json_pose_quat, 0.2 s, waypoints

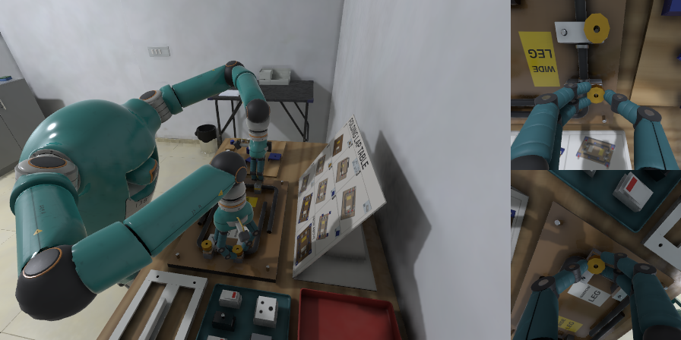R 506 -196 60, 0 0 -100, -81 -58 0, 16, tips 0 -19 145, 12 15 146, -12 14 146. L 504 123 61, 0 1 -100, 4 100 1, 16, tips 0 19 145, 12 -15 146, -12 -13 146. Base. Camera 647 -591 563, -18 82 -55, 98 19 -4
{"right": {"position": [0.506, -0.196, 0.060], "rotation": [0.000, 0.889, -0.458, -0.001], "gripper": 0.016, "thumb": [0.000, -0.019, 0.145], "index": [0.012, 0.015, 0.146], "middle": [-0.012, 0.014, 0.146]}, "left": {"position": [0.504, 0.123, 0.061], "rotation": [0.002, -0.020, -1.000, -0.003], "gripper": 0.016, "thumb": [0.000, 0.019, 0.145], "index": [0.012, -0.015, 0.146], "middle": [-0.012, -0.013, 0.146]}, "base": [0.000, 0.000, 0.000]}

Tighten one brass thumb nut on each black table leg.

{"right": {"position": [0.506, -0.197, 0.061], "rotation": [0.000, 0.775, -0.632, -0.001], "gripper": 0.002, "thumb": [0.000, -0.002, 0.138], "index": [0.012, 0.001, 0.141], "middle": [-0.012, 0.002, 0.141]}, "left": {"rotation": [0.003, -0.234, -0.972, -0.002], "gripper": 0.001, "thumb": [0.000, 0.005, 0.139], "index": [0.012, -0.004, 0.142], "middle": [-0.012, -0.001, 0.141]}}
